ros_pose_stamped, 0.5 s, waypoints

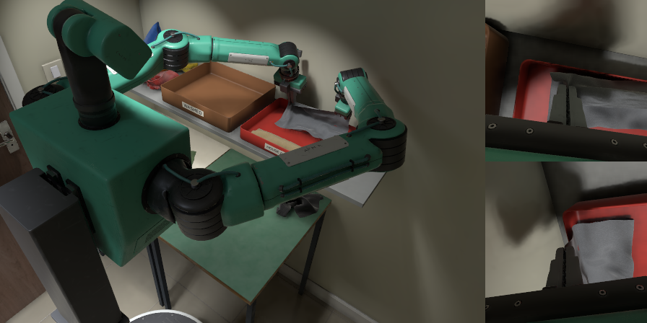R 827 -255 1255, 49 9 -87, -87 5 -49, 2. L 814 -38 1241, 35 -1 -94, 0 -100 1, 2. Base. Camera -263 -590 1960, 61 44 -66, 60 -80 3
right_pose: {position: {x: 0.8268, y: -0.2553, z: 1.2548}, orientation: {x: -0.673, y: 0.693, z: -0.145, w: 0.214}}
right_gripper: {position: 0.0017}
left_pose: {position: {x: 0.8137, y: -0.0378, z: 1.2408}, orientation: {x: 0.984, y: 0.002, z: 0.176, w: 0.003}}
left_gripper: {position: 0.0020}
base: {forward: 0.0000, left: 0.0000, turn_left: 0.000}

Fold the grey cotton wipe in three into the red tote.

right_pose: {position: {x: 0.7948, y: -0.2544, z: 1.2498}, orientation: {x: -0.673, y: 0.693, z: -0.147, w: 0.213}}
right_gripper: {position: 0.0004}
left_pose: {position: {x: 0.7817, y: -0.0369, z: 1.2308}, orientation: {x: 0.985, y: 0.001, z: 0.172, w: 0.003}}
left_gripper: {position: 0.0000}
base: {forward: -0.0001, left: 0.0000, turn_left: 0.000}
